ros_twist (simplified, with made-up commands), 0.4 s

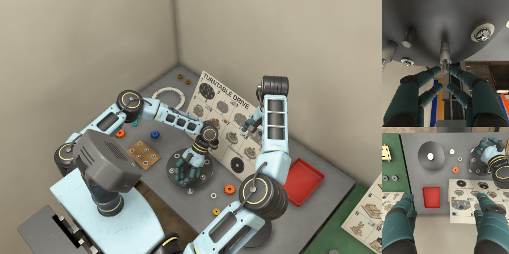R 554 -119 379, 0 0 -100, 0 100 0, 112, tips 19 -66 131, 19 66 131, -19 66 131, -19 -66 131. L 368 88 93, -68 0 -73, 0 -100 0, 14, tips 18 15 131, 19 -15 131, -19 -12 131, -19 11 131. Base. Camera -69 -455 1310, 42 45 -79, 70 -71 -4

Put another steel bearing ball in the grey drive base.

right_twist: {linear: {x: 0.000, y: 0.000, z: 0.000}, angular: {x: 0.00, y: 0.00, z: 0.00}}
right_gripper: {position: 0.112}
right_thumb: {thumb_x: 0.000, thumb_y: 0.000, thumb_z: 0.000}
right_index: {index_x: 0.000, index_y: 0.000, index_z: 0.000}
right_middle: {middle_x: 0.000, middle_y: 0.000, middle_z: 0.000}
right_ring: {ring_x: 0.000, ring_y: 0.000, ring_z: 0.000}
left_twist: {linear: {x: 0.009, y: 0.162, z: 0.062}, angular: {x: 0.00, y: -0.07, z: 0.30}}
left_gripper: {position: 0.013}
left_thumb: {thumb_x: 0.000, thumb_y: 0.000, thumb_z: 0.000}
left_index: {index_x: 0.000, index_y: 0.000, index_z: 0.000}
left_middle: {middle_x: 0.000, middle_y: 0.000, middle_z: 0.000}
left_ring: {ring_x: 0.000, ring_y: 0.000, ring_z: 0.000}
cmd_vel: {linear: {x: 0.000, y: 0.000}, angular: {z: 0.000}}
